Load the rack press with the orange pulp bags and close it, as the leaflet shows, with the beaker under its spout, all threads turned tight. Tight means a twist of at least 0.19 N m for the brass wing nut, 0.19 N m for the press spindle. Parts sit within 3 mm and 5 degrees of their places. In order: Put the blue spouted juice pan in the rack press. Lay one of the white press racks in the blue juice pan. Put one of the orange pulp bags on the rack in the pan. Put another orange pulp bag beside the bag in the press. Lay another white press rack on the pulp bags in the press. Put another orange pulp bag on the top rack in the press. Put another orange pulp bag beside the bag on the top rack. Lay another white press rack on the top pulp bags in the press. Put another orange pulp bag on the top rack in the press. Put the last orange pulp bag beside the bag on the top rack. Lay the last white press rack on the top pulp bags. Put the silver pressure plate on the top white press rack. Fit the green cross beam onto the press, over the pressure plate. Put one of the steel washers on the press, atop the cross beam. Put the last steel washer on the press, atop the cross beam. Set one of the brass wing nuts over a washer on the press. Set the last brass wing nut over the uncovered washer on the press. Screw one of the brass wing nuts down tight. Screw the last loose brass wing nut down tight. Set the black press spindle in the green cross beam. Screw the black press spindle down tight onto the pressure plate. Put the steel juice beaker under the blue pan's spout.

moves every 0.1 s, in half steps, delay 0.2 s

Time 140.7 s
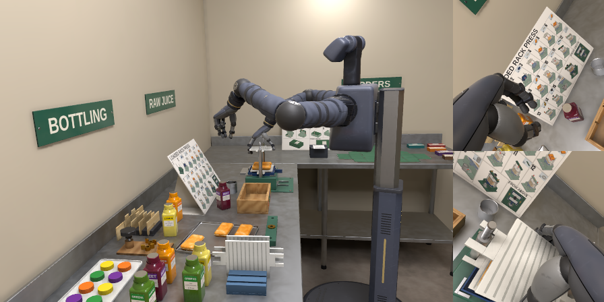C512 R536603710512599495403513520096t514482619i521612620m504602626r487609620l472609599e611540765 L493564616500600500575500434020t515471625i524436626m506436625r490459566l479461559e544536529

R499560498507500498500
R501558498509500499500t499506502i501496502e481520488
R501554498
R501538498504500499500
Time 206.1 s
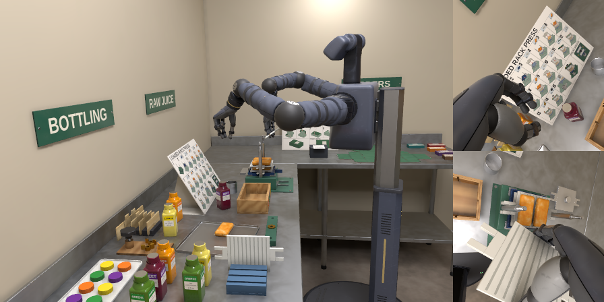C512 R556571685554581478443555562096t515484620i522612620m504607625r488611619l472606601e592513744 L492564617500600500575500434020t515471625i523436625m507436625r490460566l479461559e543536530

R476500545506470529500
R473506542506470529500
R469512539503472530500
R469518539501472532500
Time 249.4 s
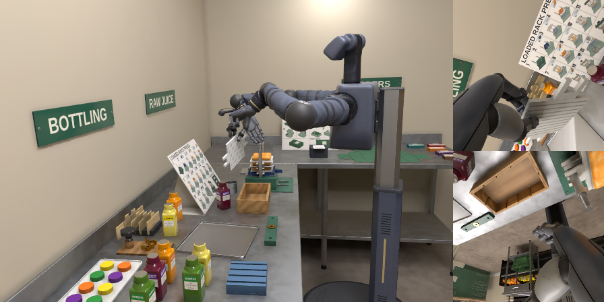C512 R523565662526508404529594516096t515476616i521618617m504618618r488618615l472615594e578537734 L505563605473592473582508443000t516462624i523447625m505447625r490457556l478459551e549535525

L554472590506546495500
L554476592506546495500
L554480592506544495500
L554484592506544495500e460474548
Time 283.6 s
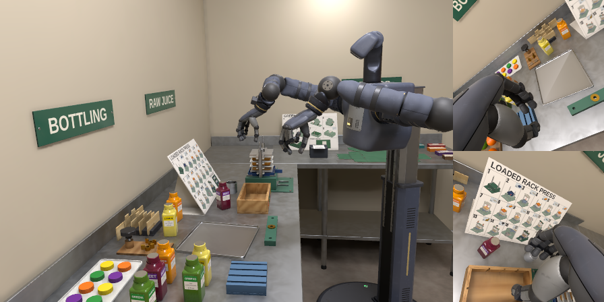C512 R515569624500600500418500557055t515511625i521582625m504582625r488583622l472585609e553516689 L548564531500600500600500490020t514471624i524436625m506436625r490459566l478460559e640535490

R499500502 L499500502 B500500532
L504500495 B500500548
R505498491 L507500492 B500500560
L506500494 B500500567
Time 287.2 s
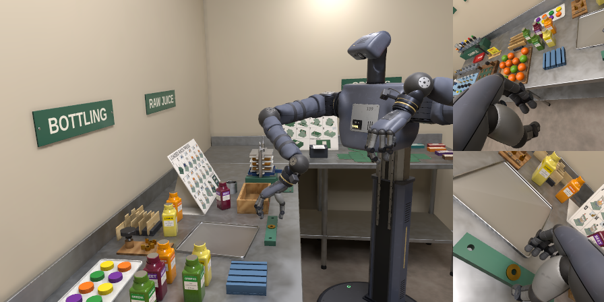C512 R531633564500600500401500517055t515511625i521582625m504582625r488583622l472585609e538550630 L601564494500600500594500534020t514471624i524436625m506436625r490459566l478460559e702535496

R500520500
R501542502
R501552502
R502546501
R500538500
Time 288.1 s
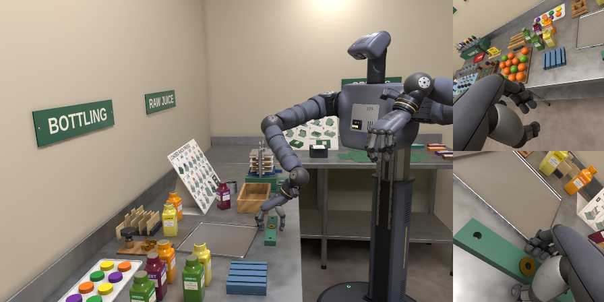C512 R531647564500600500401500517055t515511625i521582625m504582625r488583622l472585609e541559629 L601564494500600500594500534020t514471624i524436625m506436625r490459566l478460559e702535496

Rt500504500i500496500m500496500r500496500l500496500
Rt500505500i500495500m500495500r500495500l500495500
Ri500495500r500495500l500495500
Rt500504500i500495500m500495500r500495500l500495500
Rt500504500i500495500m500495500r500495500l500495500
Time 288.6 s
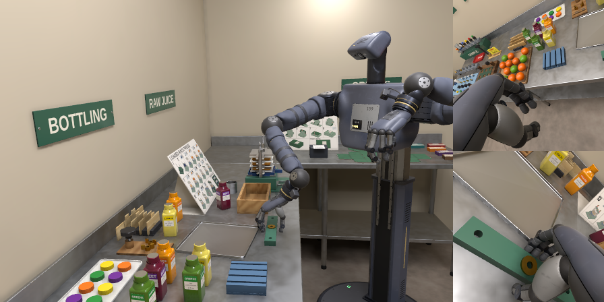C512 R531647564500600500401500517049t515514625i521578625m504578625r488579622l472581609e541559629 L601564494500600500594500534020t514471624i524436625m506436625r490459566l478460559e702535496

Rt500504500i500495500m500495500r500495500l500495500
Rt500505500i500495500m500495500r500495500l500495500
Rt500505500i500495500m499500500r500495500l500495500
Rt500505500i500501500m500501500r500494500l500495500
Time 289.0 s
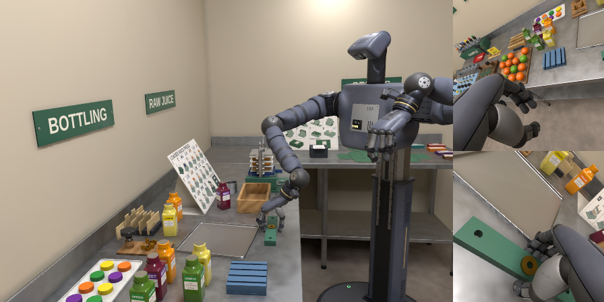C512 R531647564500600500402500517040t515518625i521573626m504573625r488574622l472575609e541559629 L601564494500600500594500534020t514471624i524436625m506436625r490459566l478460559e702535496

Rt500508498i500496499m500498499r500499500l500496500
R500502500t501521494i500489497m500493498r500496499
Rt503533489i499482495m500490497r500494498
Rt503535488i499482495m500490497
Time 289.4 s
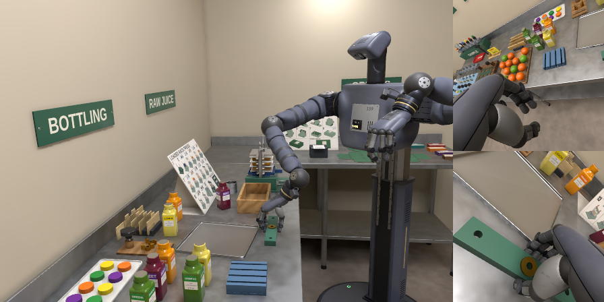C512 R531647564500600500401500517038t515520625i521572626m504573625r487571622l472570609e541559629 L601564494500600500594500534020t514471624i524436625m506436625r490459566l478460559e702535496

Ri499481495l501497500
hold
Rm501490497
Rt502534488
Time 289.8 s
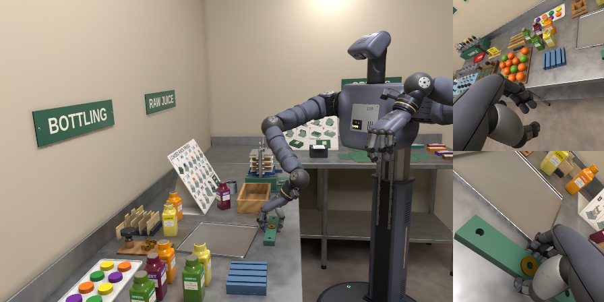C512 R531647564500600500401500517034t516522624i520571625m504571625r487570622l472568609e541559629 L601564494500600500594500534020t514471624i524436625m506436625r490459566l478460559e702535496

hold
hold
R499486502e498486501
R499470502e493472504
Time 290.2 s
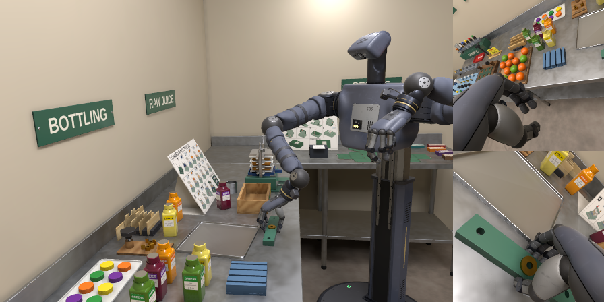C512 R531647564500600500401500517034t517522624i520571625m504571625r487570622l473567609e541559629 L601564494500600500594500534020t514471624i524436625m506436625r490459566l478460559e702535496

R498442499498494499500
R502420501500486500500t500534488i500480494r501495499l499499500
R502414501500478500500
R505424504500468500500
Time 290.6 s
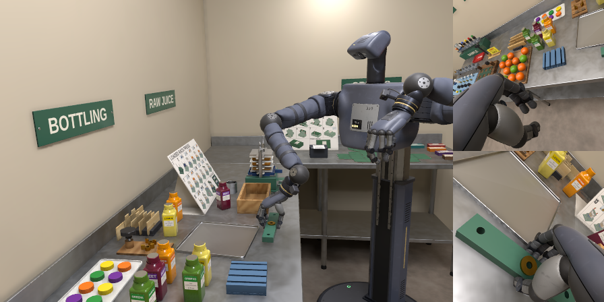C512 R531639564500600500401500514034t517522624i520571625m504571625r487570622l473567609e538552631 L601564493500600500594500534020t514471624i524436625m506436625r490459566l478460559e702535496

R505428506500462500500t499534488l500501500e480442540
R505426506500462500500e484440539 Le500498500
R505428506500464500500e485448543
R506428506500464500500l500499500e489448543
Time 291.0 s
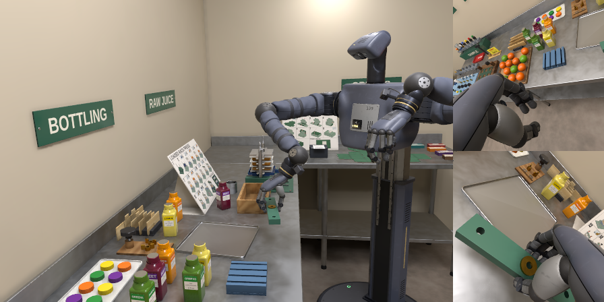C512 R532625565500600500400500494034t517522624i521571625m504571625r487570622l472567609e535543637 L601564494500600500594500534020t514471624i524436625m506436625r490459566l478460559e702535496

R506426506500462500500e490452547
R508428509500462500500e494452548
R505426510498464499500e494452553
R507428512500464500500e496460553
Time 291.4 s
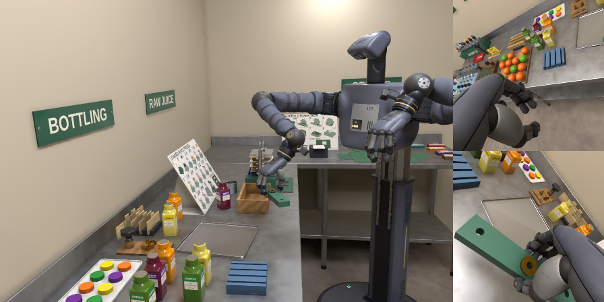C512 R533608566500600500407500463034t516522624i521571625m504571625r487570622l472567609e532529649 L601564494500600500594500534020t514471624i524436625m506436625r490459566l478460559e702535496

R505426512500464500500e498464554
R507428512501462498500e503464553
R507428512500462500500e505464554
R507428512500464500500e505470552
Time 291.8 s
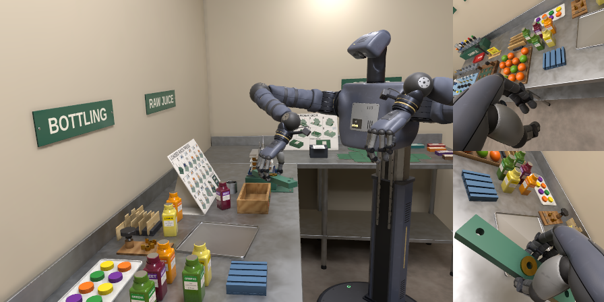C512 R534595568500600500418500442034t516522624i521571625m504571625r487570622l472567609e532523658 L601564494500600500594500534020t514471624i524436625m506436625r490459566l478460559e702535496

R506428514500464500500e506474550
R506428514500462500500e508476549
R506426514500462500500e509478547
R504432514500466500500e507484538
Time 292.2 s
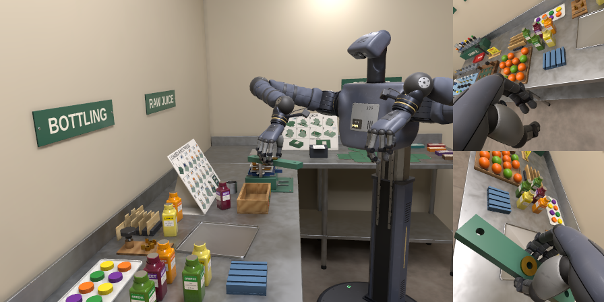C512 R535580571500600500437500422034t516522624i521571625m504571625r487570622l472567609e533517669 L601564494500600500594500534020t514471624i524436625m506436625r490459566l478460559e702535496

R504456507498478499500e504494522
R501484502t499534488e502498507
hold
hold
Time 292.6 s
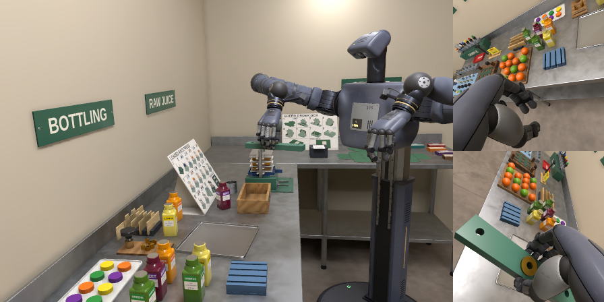C512 R536567574500600499458499409034t516522624i521571625m504571625r487570622l472567609e534514676 L601564494500600500594500534020t514471624i524436625m506436625r490459566l478460559e702535496

hold
hold
R503496503
R503496503
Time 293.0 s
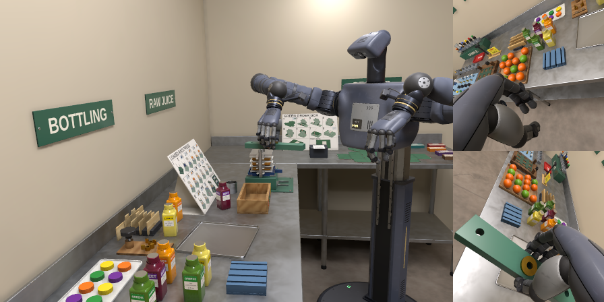C512 R536567574500600499458499409034t516522624i521571625m504571625r487570622l472567609e534513676 L601564494500600500594500534020t514471624i524436625m506436625r490459566l478460559e702535496

R501496502
R501496502502500501500
hold
R502496501500500500500
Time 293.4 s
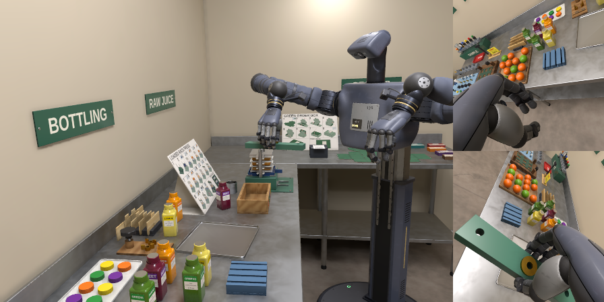C512 R536567574500600500458500409034t516522624i521571625m504571625r487570622l472567609e534513676 L601564494500600500594500534020t514471624i524436625m506436625r490459566l478460559e702535496

B504500498
B514500491
B529499480
R490502497 L490504497 B543499471
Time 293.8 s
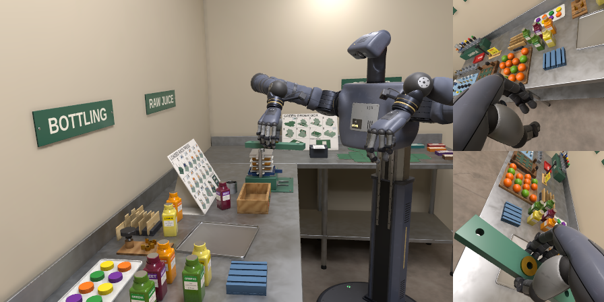C512 R535567574500600500457500410034t516522624i521571625m504571625r487570622l472567609e533513676 L599563493500600500594500533020t514471624i524436625m506436625r490459566l478460559e699535494

B553498466
B557498463
B557498462
B553498467
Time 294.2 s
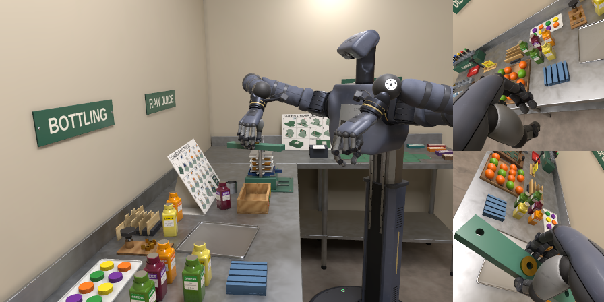C512 R514567575500600500449500414034t516522624i521571625m504571625r487570622l472567609e524513677 L571564489500600500597500525020t514471624i524436625m506436625r490459566l478460559e677535484

Rt498533488i500481495 B543499472
B530499481
B515500490
R512492502 L512494502 B504500495
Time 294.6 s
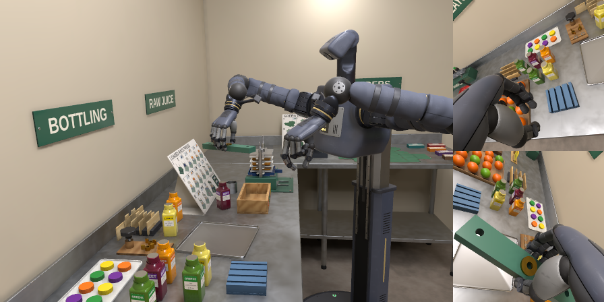C512 R490568578501600500441500419034t515522624i521571625m504571625r487571622l472567609e509513679 L537565487501600500599499515020t514471624i524436625m506436625r490459566l478460559e638535469

B499500491
B499500481
Rt501534489 L499500504 B499500470
L491502503 B500500461
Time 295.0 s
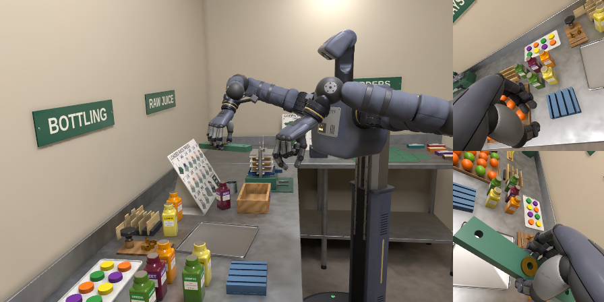C512 R490567581500600500439500421034t514522624i521570625m504571625r487571622l472567609e510513682 L535564489500600500599500512020t514471624i524436625m506436625r490459566l478460559e633535468

R494500505 B500500454
B499500447
B499500441
R506494502 L506498502 B499500435
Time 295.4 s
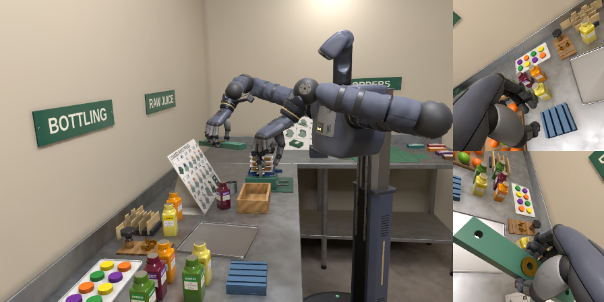C512 R486568597500600500430500428034t514522624i521570625m504571625r487571622l472567609e517513692 L521564499500600500600500501020t514471624i524436625m506436625r490459566l478460559e620535468

L499500502 B499500430
B499500425
R499496502 B499500421
Rt502534488 B499500419
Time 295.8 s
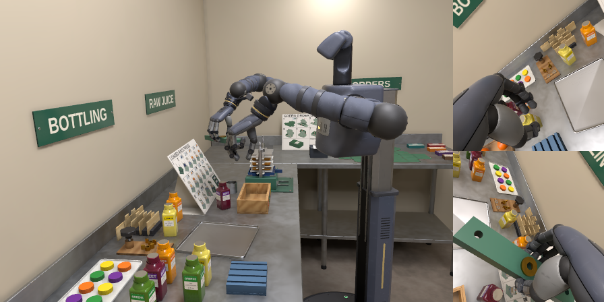C512 R488567627500600500416500446034t514522624i521570625m504571625r487571622l472567609e541514715 L499564525500600500598500478020t514471624i524436625m506436625r490459566l478460559e586535473

B499500417
L504498501 B499500417
B499500417
B499500419
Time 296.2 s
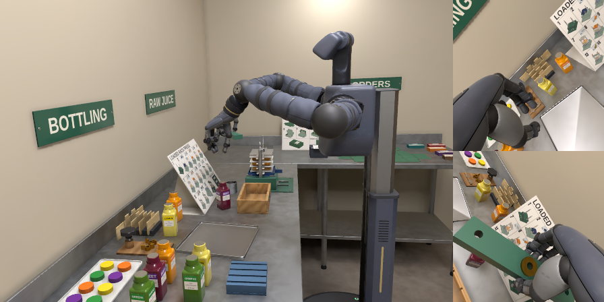C512 R497567660500600500405500468034t514522624i521570625m504571625r487571622l472567609e570514731 L483564558500600500589500455020t514471624i524436625m506436625r490459566l478460559e554535486

B499500422
L502498499 B499500426
B499500430
Rt503534488m500490497 B499500435
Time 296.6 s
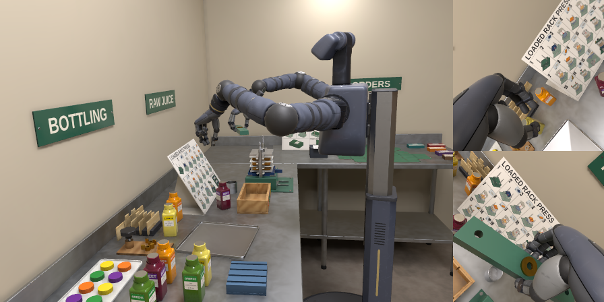C512 R512567687500600500400500491034t514522624i521570625m504571625r487571622l472567609e600514740 L475564592500600500576500436020t514471624i524436625m506436625r490459566l478460559e527535505

B499500442
B499500449
L501500496 B499500457
R501496496 B500500465
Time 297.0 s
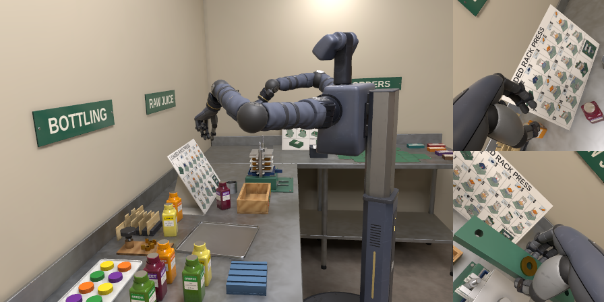C512 R529567706500600500400500509034t515522624i521571625m504571625r487571622l472567609e624514742 L474564618500600500564500423020t514471624i524436625m506436625r490459566l478460559e510535523

R499496496 B500500474
L499500496 B500500483
R497496497 B499500492
hold
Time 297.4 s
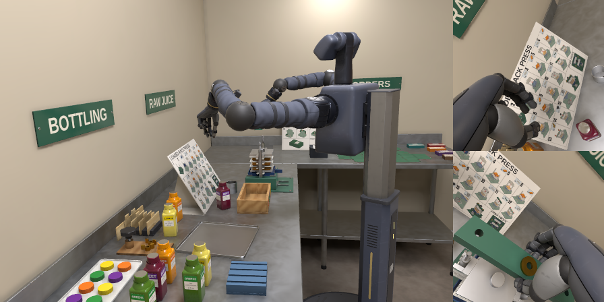C512 R537567713500600500402500518034t516522624i521571625m504571625r487571622l472567609e635514741 L476564630500600500557500418020t514471624i524436625m506436625r490459566l478460559e504535533

R501496496 L501498496
hold
hold
hold
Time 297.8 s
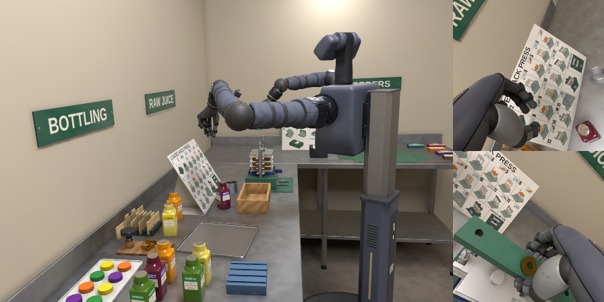C512 R537567712500600500402500518034t516522624i521571625m504571625r487571622l472567609e636513741 L476564630500600500557500418020t514471624i524436625m506436625r490459566l478460559e503535533

R500522500500498500500
R498546499500496500500
R498558499501494498500
R499552502502494501500
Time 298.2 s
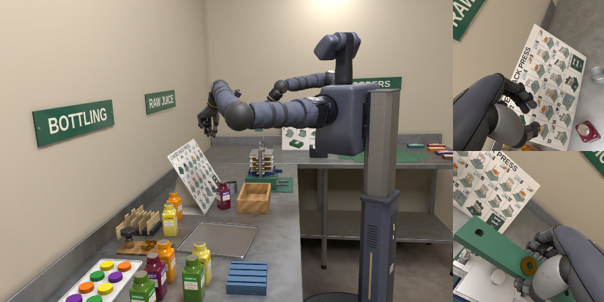C512 R537571713500600500401500517034t516522624i521571625m504571625r487571622l472567609e635514741 L476564630500600500557500418020t514471624i524436625m506436625r490459566l478460559e504535533

R500532500502496501500
hold
R501496498
hold
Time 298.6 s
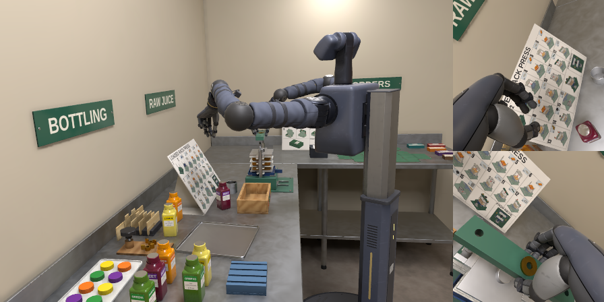C512 R537580713500600501401500513034t516522624i521571625m504571625r487571622l472567609e634520742 L476564630500600500557500418020t514471624i524436625m506436625r490459566l478460559e504535533

hold
hold
hold
R500494500
R500494500
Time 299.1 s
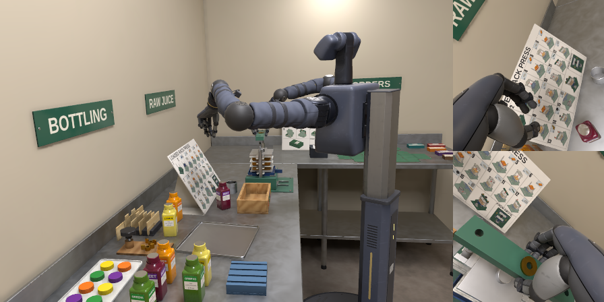C512 R537580713500600501401500513034t516522624i521571625m504571625r487571622l472567609e634520742 L476564630500600500557500418020t514471624i524436625m506436625r490459566l478460559e504535533

hold
hold
R502504499500502500500
R502512499500504500500
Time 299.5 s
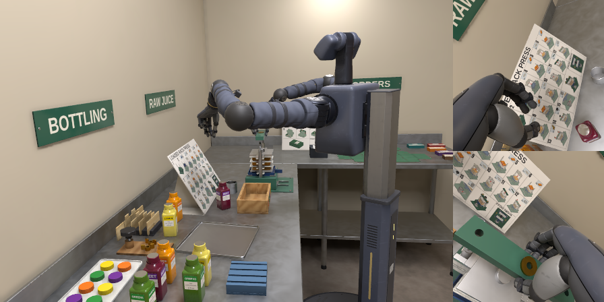C512 R536580713500600501401500513034t516522624i521571625m504571625r487571622l472567609e634520742 L476564630500600500557500418020t514471624i524436625m506436625r490459566l478460559e504535533

R502514499e496500499
R502510499e498500499
R502506499e498500499
R501506498
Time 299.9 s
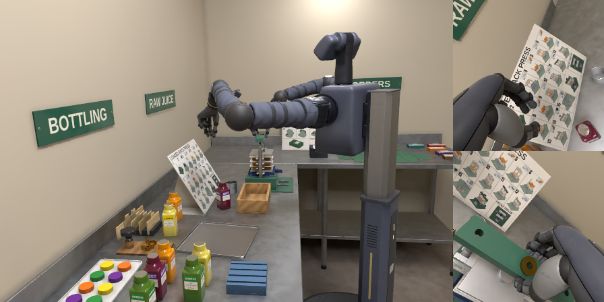C512 R537583713500600501401500515034t516522624i521571625m504571625r487571622l472567609e633520742 L476564630500600500557500418020t514471624i524436625m506436625r490459566l478460559e504535533

hold
hold
hold
R502512501
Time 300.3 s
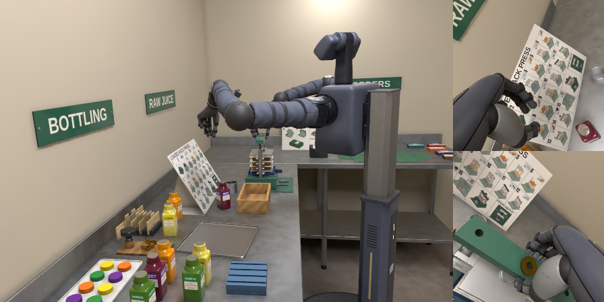C512 R537584713500600501401500515034t516522624i521571625m504571625r487571622l472567609e633521742 L476564630500600500557500418020t514471624i524436625m506436625r490459566l478460559e504535533

R502526501
R502532499501500498500
R501528498
R501522498
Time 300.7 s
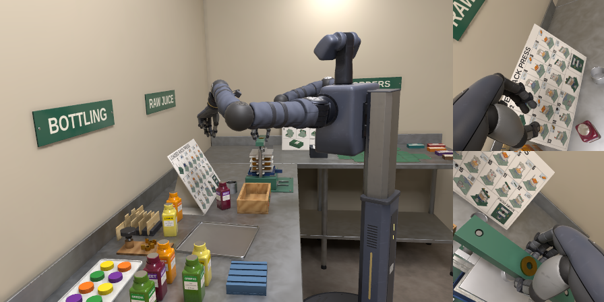C512 R537589713501600501401501515034t516522624i521571625m504571625r487571622l472567609e632523743 L476564630500600500557500418020t514471624i524436625m506436625r490459566l478460559e504535533

R501512498
hold
R502498501
hold
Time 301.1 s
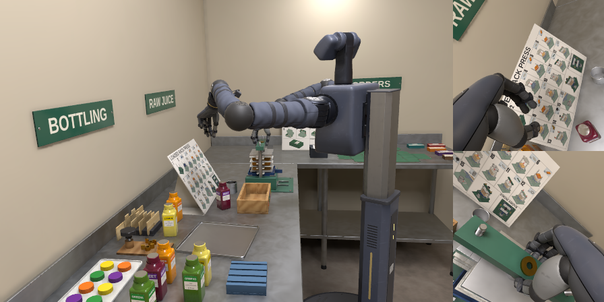C512 R537593713501600501401501515034t516522624i521571625m504571625r487571622l472567609e631525743 L476564630500600500557500418020t514471624i524436625m506436625r490459566l478460559e504535533

hold
Lt501500501i500499501
Lt500505502i499493502m500503498
Lt500517503i497480503m499515486
Lt500531501i496470501m499521468
Lt501535498i494468498m500514460
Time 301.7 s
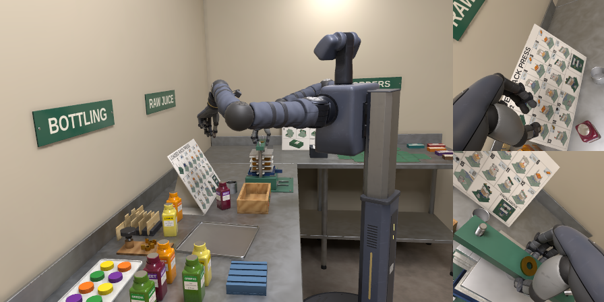C512 R537593713501600501401501515034t516522624i521571625m504571625r487571622l472567609e632525743 L476564630500600500557500418023t515473625i523432627m506438624r490459566l478460559e504535533

Lt501526496i495477495m501506465
Li495488497m501500481
Lm500501492
Lm500500497
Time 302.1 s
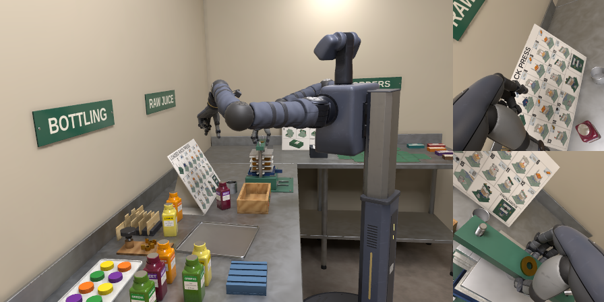C512 R537593713501600501401501515034t516522624i521571625m504571625r487571622l472567609e632525743 L476564630500600500557500418068t515510624i517397625m506456577r490459566l478460559e504535533

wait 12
R501502498t501530491i499483495l499500499
Rt500514497i500492498m500496498r500498500l499500500
Rt500499500i500501500m500501500r500501500l500501500
Rt500498500i500502500m500502500r500502500l501502501
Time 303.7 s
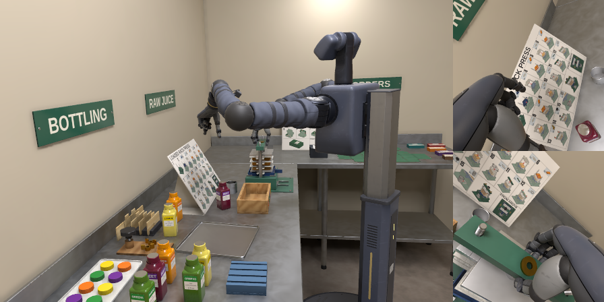C512 R537593713501600501401501515034t516522624i521571625m504571625r487570622l472566609e632525743 L476564630500600500557500418071t515512623i515395623m506456574r490459566l478460559e504535533

Rt500498500i500503500m500503500r500503500l500503500
Rt500497500i500504500m500504500r500504500l500505500
R500500500t500491499i500509500m500509500r500509500l500515499
Rt500493500i500506500m500506500l501515500
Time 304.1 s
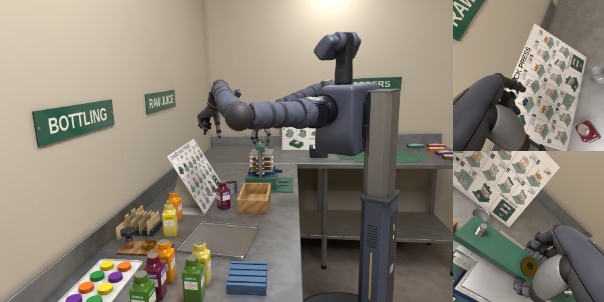C512 R537593713501600501401501515039t515519625i521573625m504573625r487572622l472569610e631525743 L476564630500600500557500418071t515512623i515395623m506456574r490459566l478460559e504535533

Rt500496500l501510500
Rl500502500
R500498500t500501500l500499500 L501500498t500496501i500504501
R502474501 L482506476500484500500t500485501i500516500
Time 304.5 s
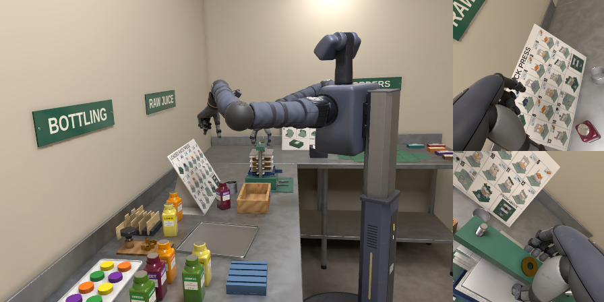C512 R537593713501600501401501515053t515512624i521580625m504580625r487581622l473584609e631525743 L476564630500600500557500418071t515512623i515395623m506456574r490459566l478460559e504535533

R505438504t500501500e516468496 L457514443500460500500t500484499i500518496
R527426521500506500500e542464498 L441518419500448500500t500486495i500516491
R556438544500512500500e575476502 L434516413500444500500t500489489i501514484
R575452563500514500500e595494504 L435514418500444500500t500489485i501511488
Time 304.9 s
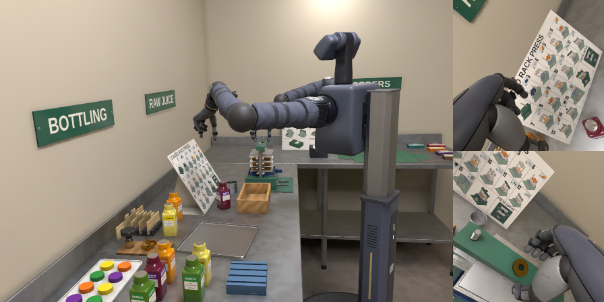C512 R539583715501600501401501517052t515513624i521580625m504580625r487581622l473583609e636520743 L468566620500600500575500433045t515495622i515414620m506456574r490459566l478460559e507536527

R580458573499514502500e602504500 L435514424499446502500t500489487i501510492
R580462575500514500500e600508495 L433518425498446501500t501488492i501509498
R579464570498516499500e591516490 L431522425498444499500t501490497i501505500
R575464569498516499500e586518486 L430526422500444500500t502490499i501505500
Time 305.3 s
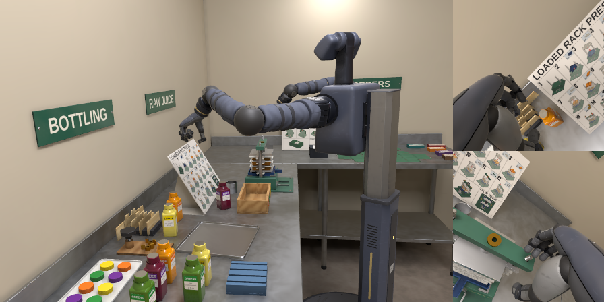C512 R556573729500600501404500527052t515513624i521580625m504580625r487581622l473583609e657521743 L454570602500600500595500469025t516482607i517428608m506456574r490459566l478460559e511538523

R576468571500516500500e579520482 L432532421499444502500t501496500i500501500
R578470574500516500500 L440538423499444502500t500500499i501506498m500500498r500500499l501500499
R580470575500516500500 L445542427499446502500t499503500i500503500m500501500r500501500l501500500
R557478553 L452546425500446500500t500499500
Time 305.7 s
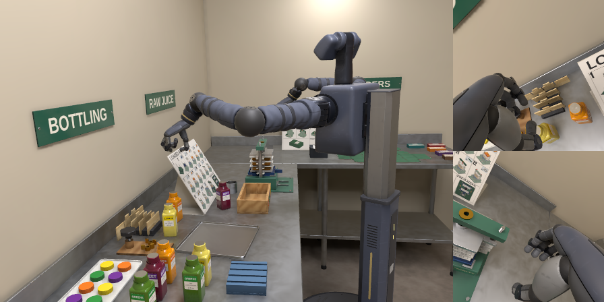C512 R570567742500600500407500537052t515513624i521580625m504580625r487581622l473583609e671524740 L441576587500600500600500505015t518473606i517431608m506456574r490459566l478460559e511538522

R523492522501504498500 L459550423500444500500m500500501
L464554418498444499500t501493498i501507497m500500499r500500498l500500499
L472558414498444499500t500499500i500501500m500499500r500499500l500500501
L482558415499446502500i500499500
